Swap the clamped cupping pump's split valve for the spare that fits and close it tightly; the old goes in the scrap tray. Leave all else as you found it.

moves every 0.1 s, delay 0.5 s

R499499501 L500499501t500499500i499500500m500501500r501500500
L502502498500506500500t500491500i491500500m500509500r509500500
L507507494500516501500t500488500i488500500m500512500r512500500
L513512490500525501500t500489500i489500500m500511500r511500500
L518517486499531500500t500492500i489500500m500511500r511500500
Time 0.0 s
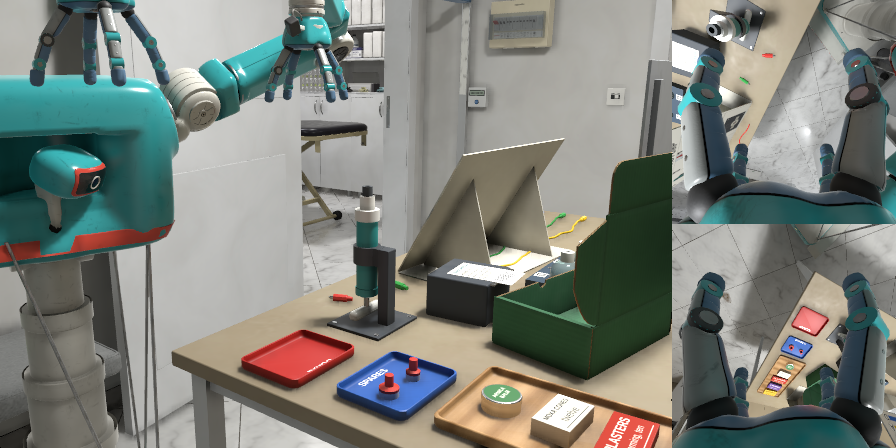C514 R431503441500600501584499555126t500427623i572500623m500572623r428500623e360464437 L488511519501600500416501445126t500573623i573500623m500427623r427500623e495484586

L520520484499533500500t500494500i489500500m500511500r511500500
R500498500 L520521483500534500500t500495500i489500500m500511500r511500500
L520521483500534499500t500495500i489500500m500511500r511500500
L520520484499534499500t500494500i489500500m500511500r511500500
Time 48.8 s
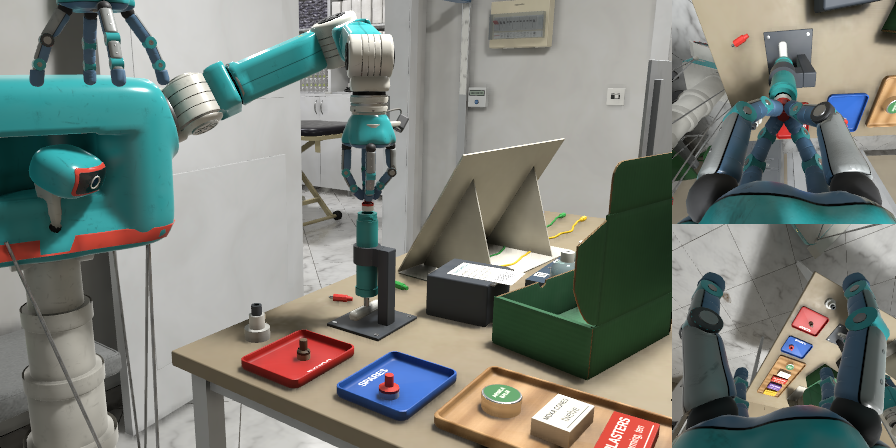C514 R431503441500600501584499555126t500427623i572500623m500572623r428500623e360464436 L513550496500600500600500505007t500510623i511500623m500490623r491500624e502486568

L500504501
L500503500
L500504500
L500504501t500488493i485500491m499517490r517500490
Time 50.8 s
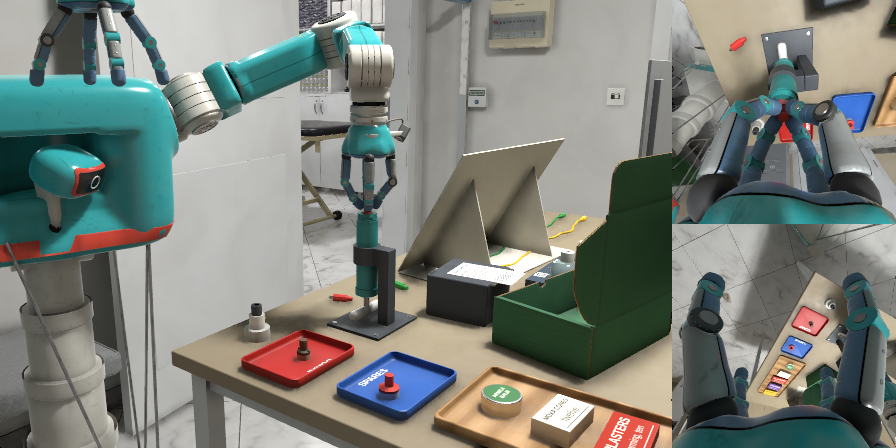C514 R431503441500600501584499555126t500427623i572500623m500572623r428500623e360464436 L512552497500600500600500499012t500513623i513500623m500488624r488500624e502486568

L458504484500501500500
L458517484e500492479
L462529487t500501500i501500500e501495476
L466534488e502500473
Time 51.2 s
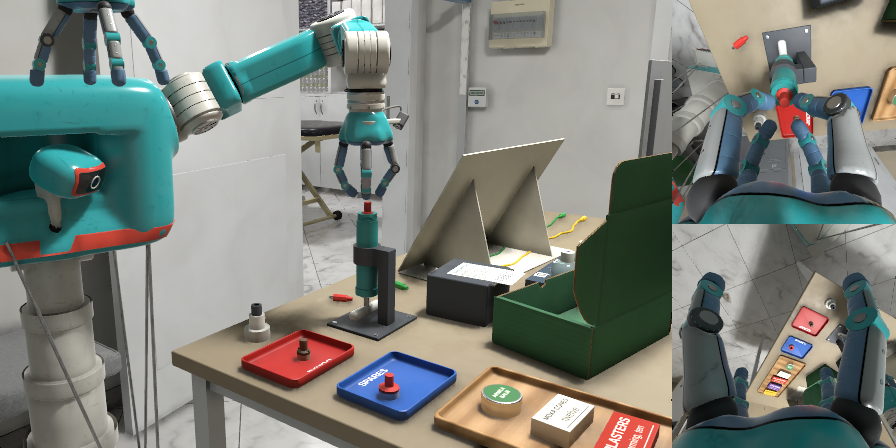C514 R431503441500600501584500555126t500427623i572500623m500572623r428500623e360464436 L508545495501600500600499499047t500531623i531500624m500470623r470500624e501484568

L468537489499501500500e502503470
L469538489
L469538489
L470537490
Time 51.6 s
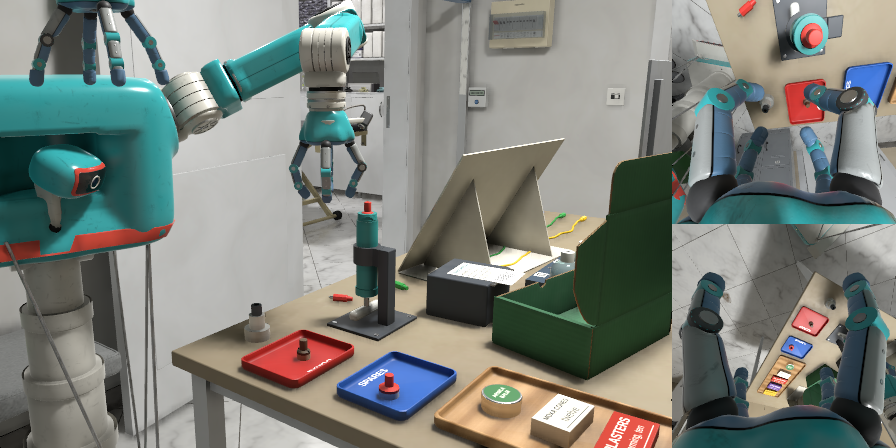C514 R431503441500600501584499555126t500427623i572500623m500572623r428500623e360464436 L490553488501600500600499498055t500534623i534500623m500465624r465500624e501481558

L475531491500501500500
L481524494
L489517497
L494513499
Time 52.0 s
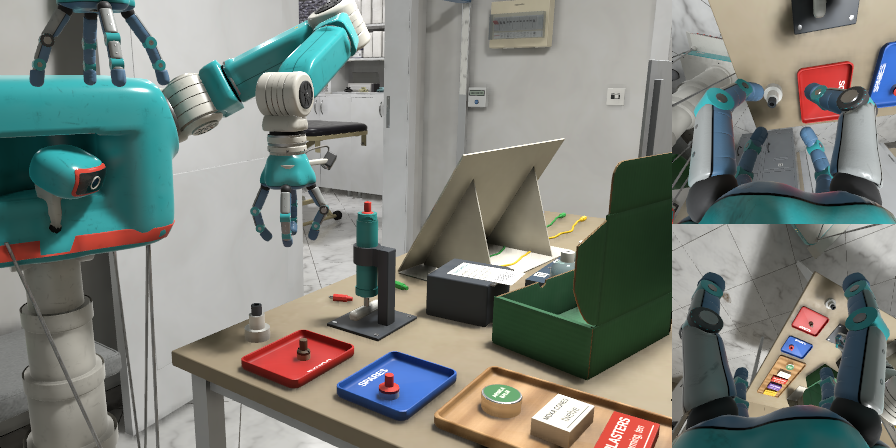C514 R431503441500600501584499555126t500427623i572500623m500572623r428500623e360464436 L478568484501600500600499497056t500535623i534500623m500465624r465500624e502483543

hold
L499501500
Le499497499
hold
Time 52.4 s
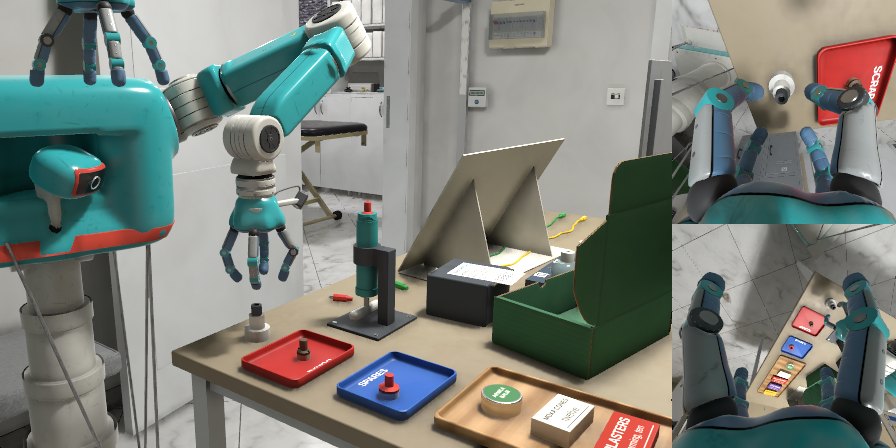C514 R431503441500600501584499555126t500427623i572500623m500572623r428500623e360464437 L467581481500600500600500496056t500535623i534500623m500465624r465500624e501487531

hold
L501508501
L501517501
L501525501
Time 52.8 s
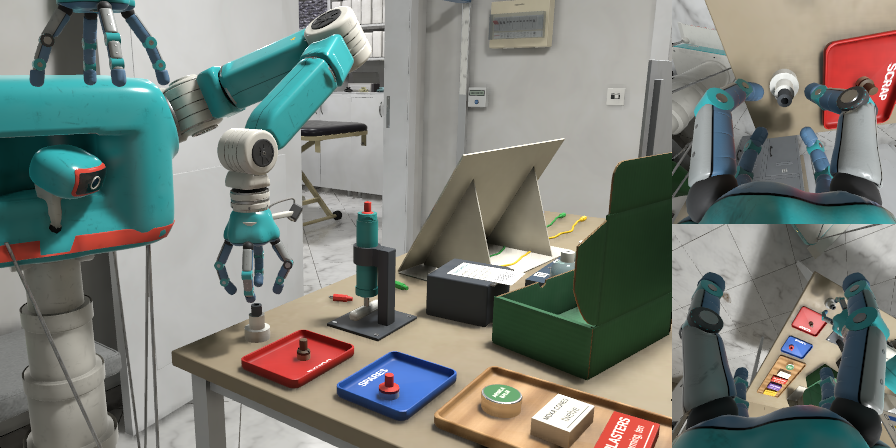C514 R431503441500600501584499555126t500427623i572500623m500572623r428500623e360464437 L467584480500600500600500496056t500535623i534500623m500465624r465500624e501488529

L500529501
L500525501
L500518501
L500512501
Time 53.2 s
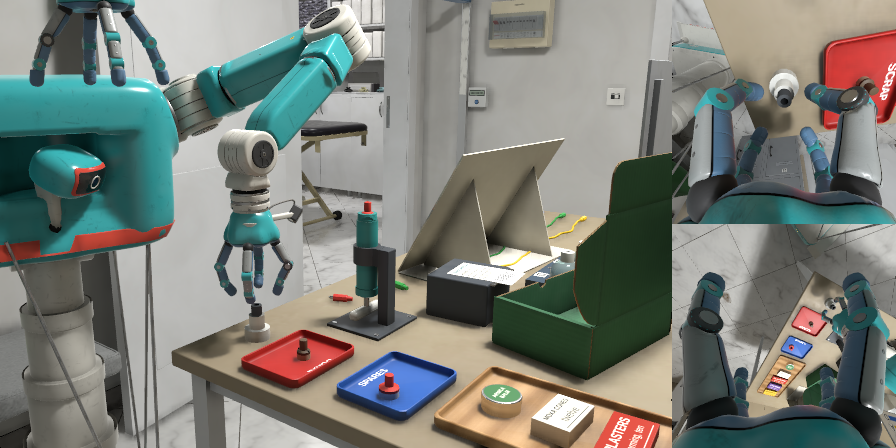C514 R431503441500600501584499555126t500427623i572500623m500572623r428500623e360464436 L467587480500600500600500496056t500535623i534500623m500465624r465500624e501490527

L499508501e498504493
L500503501e498500496
Le500500500
hold
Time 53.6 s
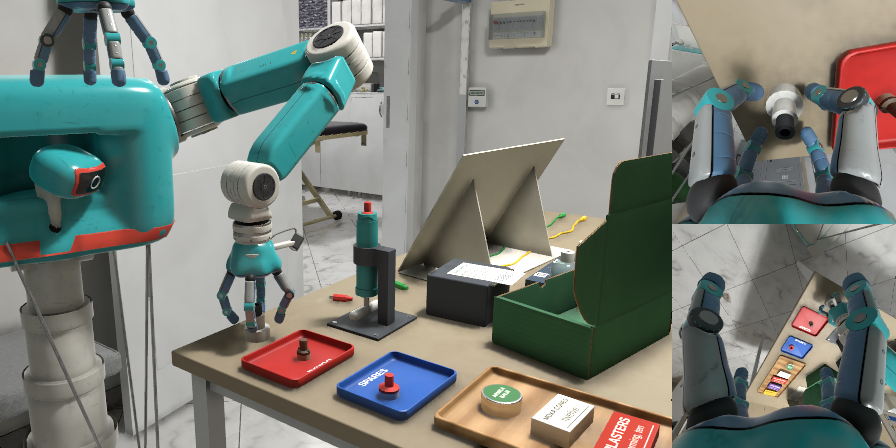C514 R431503441500600501584499555126t500427623i572500623m500572623r428500623e360464436 L467599480500600500600500496056t500535623i534500623m500465624r465500624e502497523

hold
L499499500t500495500i495500500m500505500r505500500
Lm500506500r506500500
Lt500495500i495500500
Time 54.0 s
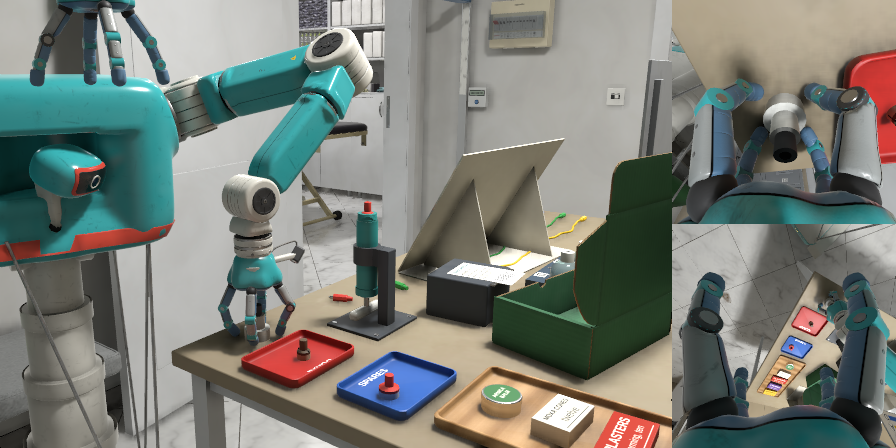C514 R431503441500600501584499555126t500427623i572500623m500572623r428500623e360464436 L467602481500600500600500496056t500535623i534500623m500465624r465500624e502498522

Lt500495500i494500500m500506500r506500500
Lt500495500i495500500m500506500r506500500
Lt500495500i494500500m500506500r506500500
Lt500495500i494500500m500506500r506500500
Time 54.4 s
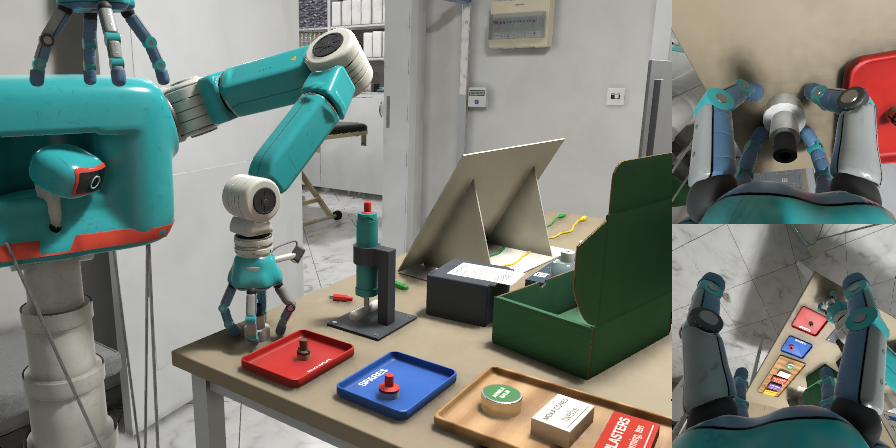C514 R431503441500600501584499555126t500427623i572500623m500572623r428500623e360464436 L467602481500600500600500496052t500533623i533500623m500467624r467500624e502498522

Lt500498499i498500499m500503499r503500499
Lt500493497i489500496m500512495r512500495
Lt500487494i481500491m500520490r520500490
L500498501t500483492i476500488m500524487r524500487
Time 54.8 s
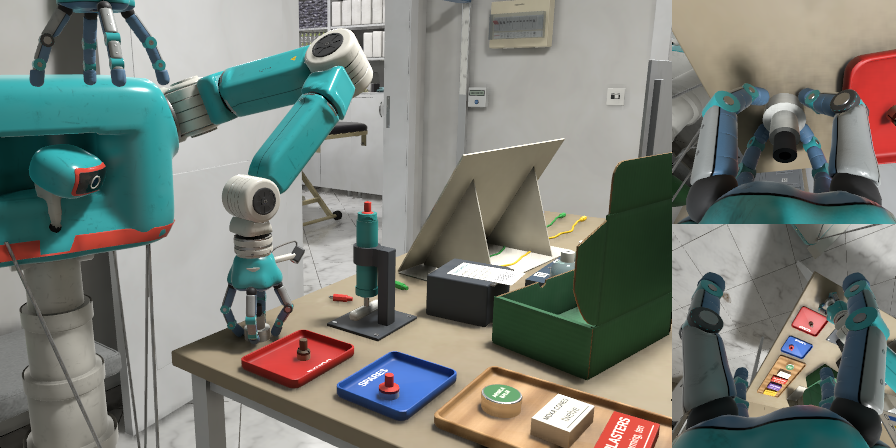C514 R431503441500600501584499555126t500427623i572500623m500572623r428500623e360464436 L467602480500600500600500496039t500526623i527500623m500474624r474500624e502498522

L500494501m500523489r523500489
L499488500
L500482500500495500500
L502477502500489500500
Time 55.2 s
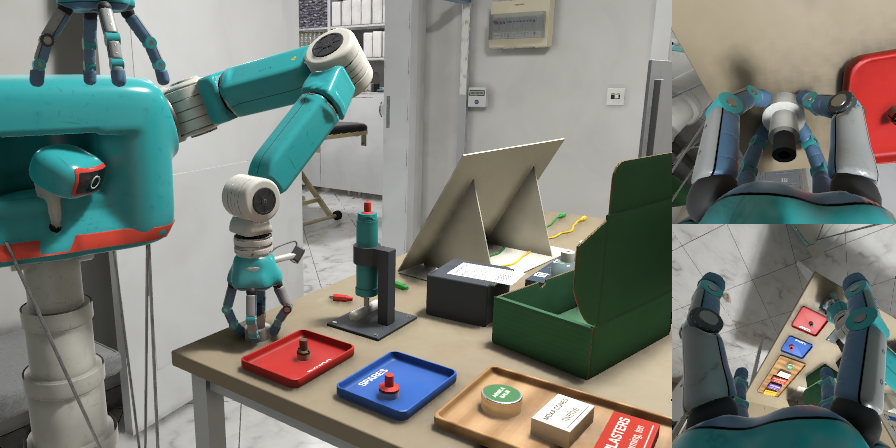C514 R431503441500600501584499555126t500427623i572500623m500572623r428500623e360464436 L467602480500600500600500496035t500525623i525500623m500476623r476500623e502498522

L506468504500485500500
L512459506500482500500
L517455507500481500500e500476533
L520455508500481500500e499478535
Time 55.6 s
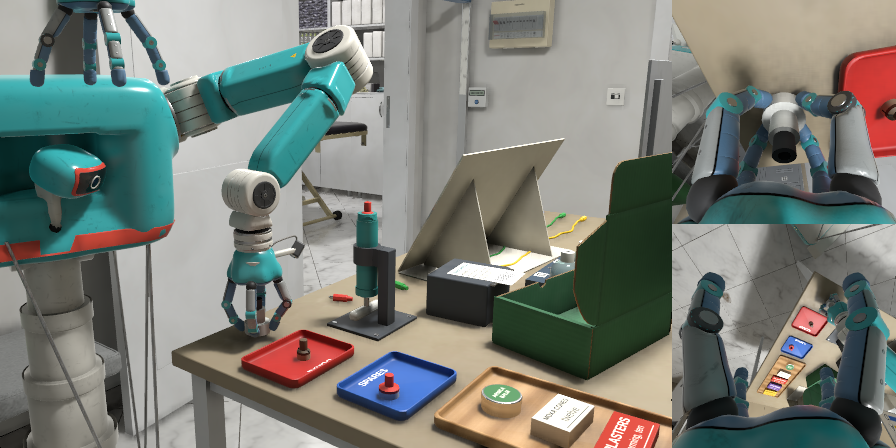C514 R431503441500600501584499555126t500427623i572500623m500572623r428500623e360464436 L467597480500600500600500499034t500524623i524500623m500476623r476500623e502496524

L522455509500482500500e498483536
L523455510500482501500
L525457511501482501500
L527457511501481500500
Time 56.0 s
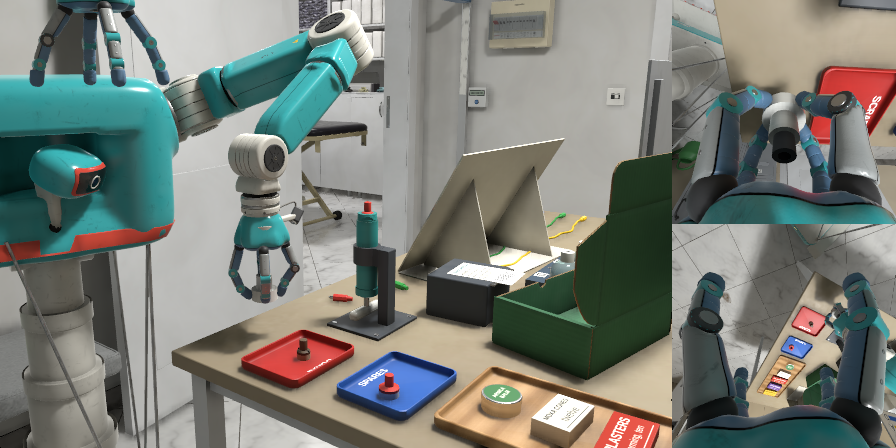C514 R431503441500600501584499555126t500427623i572500623m500572623r428500623e360464436 L474579483500600500596500528034t500524623i524500623m500476623r476500623e502487536

L528459511500481500500
L530462512500482500500
L536468514500482500500
L539477515500482500500
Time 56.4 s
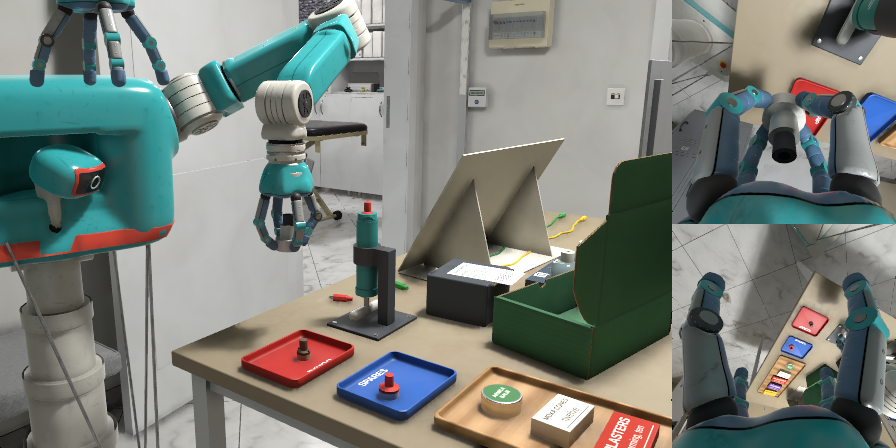C514 R431503441500600501584499555126t500427623i572500623m500572623r428500623e360464436 L485559487500600500584500554034t500524623i524500623m500476623r476500623e502481552

L538491515501481500500
L533502513501481499500e500503508
L521510509500482499500e500502504
L509514504500483499500
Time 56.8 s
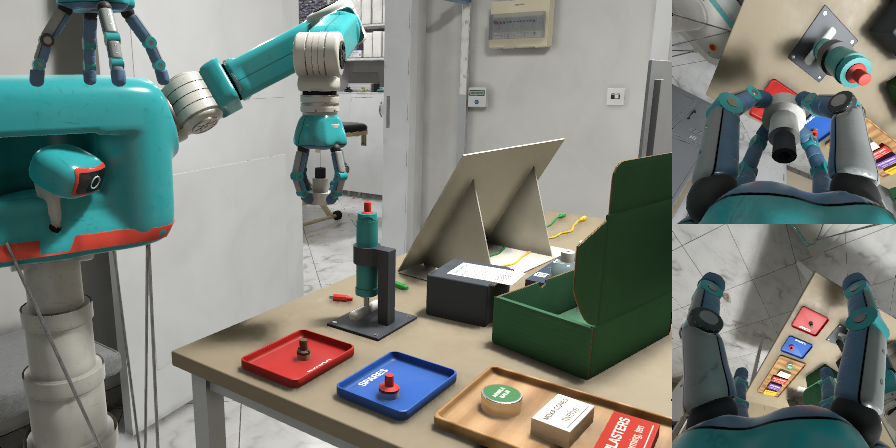C514 R431503441500600501584499555126t500427623i572500623m500572623r428500623e360464436 L500544492499600500566501575034t500524623i524500623m500476623r476500623e501481564

L502513502500484499500
L500509501500487500500
L500504501500492500500
L499500500
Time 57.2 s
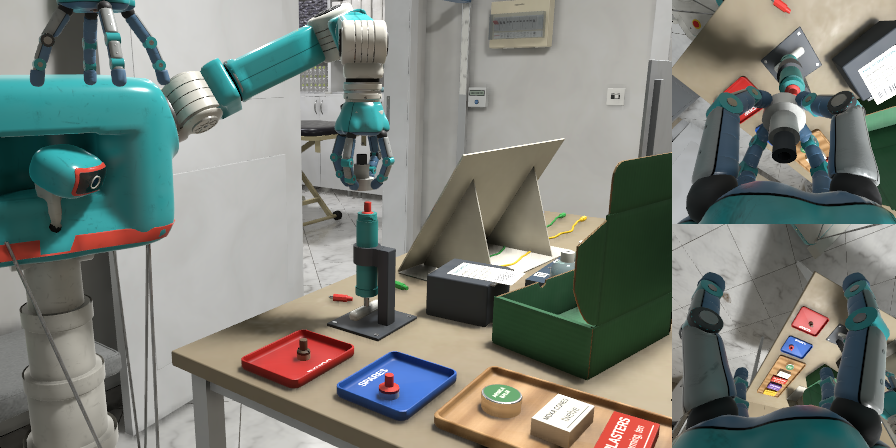C514 R431503441500600501584499555126t500427623i572500623m500572623r428500623e360464436 L512545496500600500545500589034t500524623i524500623m500476623r476500623e501482568

hold
hold
hold
L500501501
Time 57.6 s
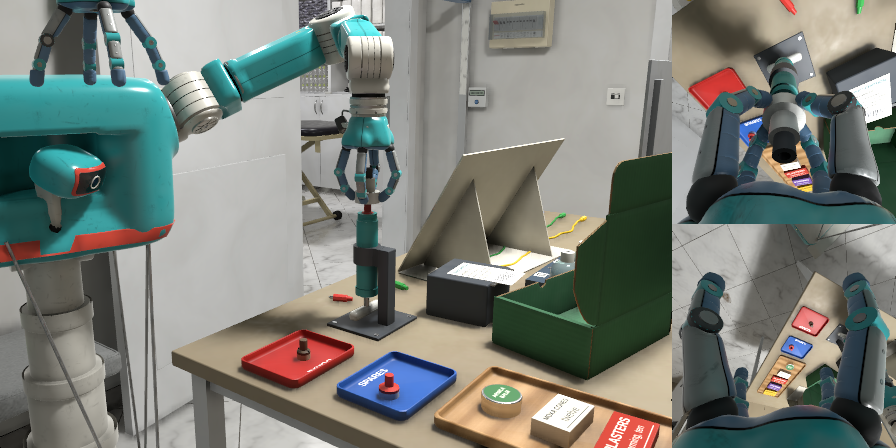C514 R431503441500600501584499555126t500427623i572500623m500572623r428500623e360464436 L513550497500600500527500596034t500524623i524500623m500476623r476500623e501483568

L500503501
L500504501
L499504501
L499504501
L500504501
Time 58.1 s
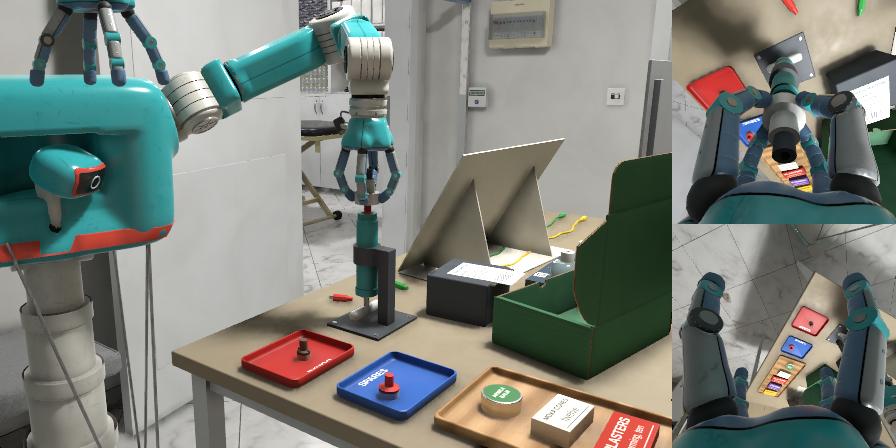C514 R431503441500600501584499555126t500427623i572500623m500572623r428500623e360464436 L512551497500600500527500596034t500524623i524500623m500476623r476500623e501483568

L500504501
L499503501
L499503500
L499504500
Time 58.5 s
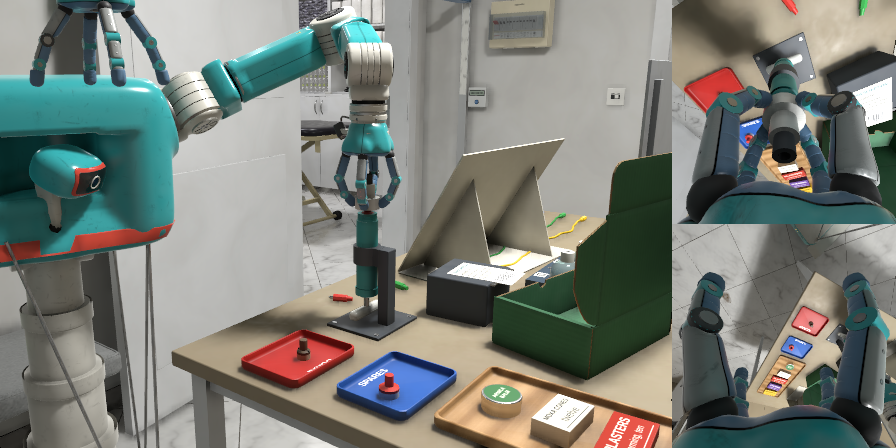C514 R431503441500600501584499555126t500427623i572500623m500572623r428500623e360464436 L512553497500600500527500596034t500524623i524500623m500476623r476500623e501484567

L500504501
L500503501
L499499501
hold
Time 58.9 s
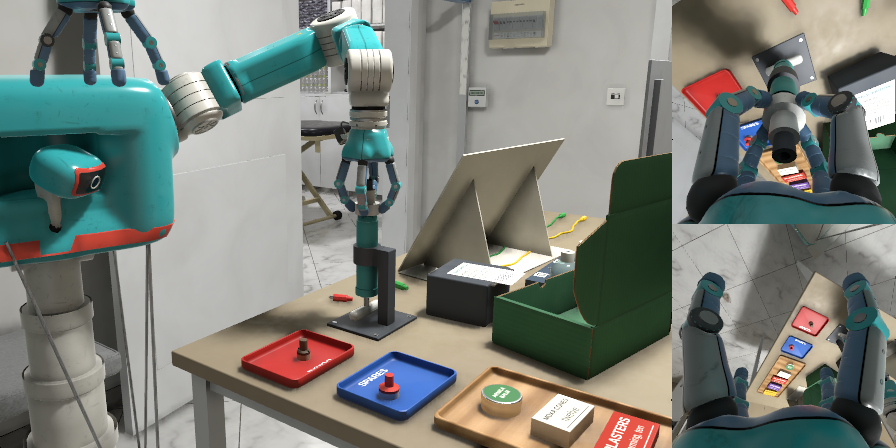C514 R431503441500600501584499555126t500427623i572500623m500572623r428500623e360464436 L512555497500600500527500596034t500524623i524500623m500476623r476500623e502484567

hold
hold
L500499501
hold
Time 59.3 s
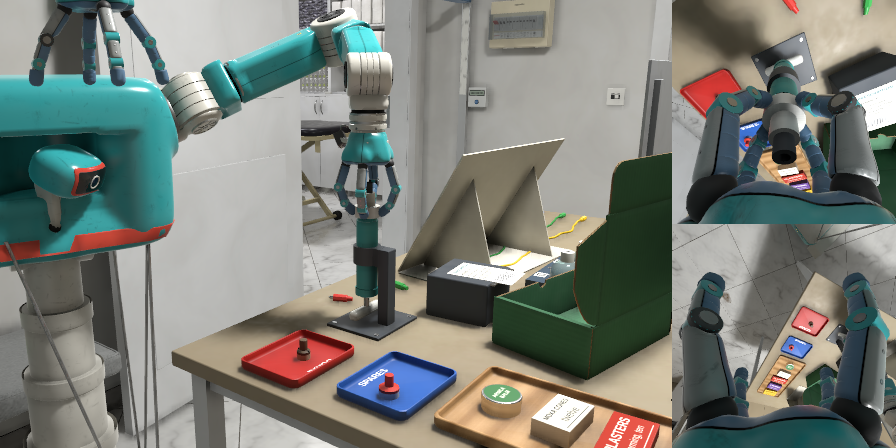C514 R430503441500600501584499555126t500427623i572500623m500572623r428500623e360464436 L512556497500600500527500596034t500524622i524500623m500476623r476500623e502485567

L500499501500502500500
L500500501500507500500
L500500501500514500500
L500500501500526500500
L500500501500538500500
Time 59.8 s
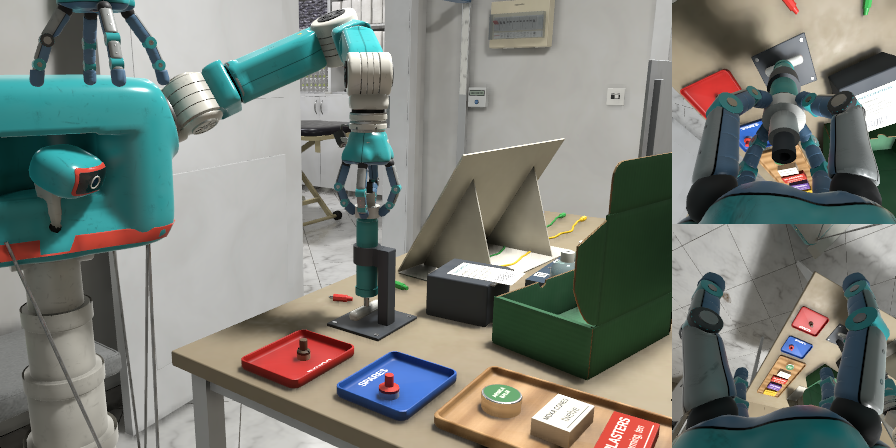C514 R431503441500600501584499555126t500427623i572500623m500572623r428500623e360464436 L512556497500600500527500596034t500524622i524500623m500476623r476500623e502485567

L500500501500548500500
L500500501500553500500
L500500501500554500500e500500500
L500500501500555500500
